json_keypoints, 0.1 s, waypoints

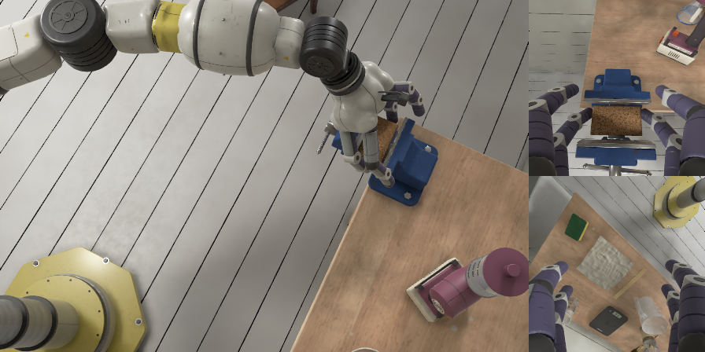R 448 -754 271, 0 0 -100, 0 100 0, 202, tips 29 -117 235, 29 116 235, -29 116 235, -29 -116 235. L 1115 85 119, 45 -40 -80, -67 -74 0, 162, tips 29 94 234, 29 -94 235, -29 -65 236, -29 65 236. Camera 712 -234 1251, 8 27 -96, 96 -28 0
{"right": {"points": [447.8, -753.6, 391.4, 447.8, -864.4, 271.3, 447.8, -642.7, 271.4], "thumb": [29.5, -116.6, 234.7], "index": [29.5, 116.4, 234.7], "middle": [-29.5, 116.4, 234.7], "ring": [-29.5, -116.4, 234.7]}, "left": {"points": [1060.6, 133.5, 214.8, 1053.8, 17.1, 119.1, 1175.8, 152.8, 119.6], "thumb": [29.5, 94.3, 234.3], "index": [29.5, -93.8, 234.7], "middle": [-29.5, -65.2, 236.2], "ring": [-29.5, 65.1, 236.1]}}

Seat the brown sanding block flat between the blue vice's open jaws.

{"right": {"points": [447.6, -753.4, 391.6, 447.6, -864.3, 271.6, 447.6, -642.6, 271.6]}, "left": {"points": [1059.6, 133.8, 203.7, 1052.9, 17.2, 108.5, 1175.1, 152.5, 108.7], "thumb": [29.5, 94.1, 234.3], "index": [29.5, -94.2, 234.5], "middle": [-29.5, -50.5, 235.3], "ring": [-29.5, 50.4, 235.1]}}
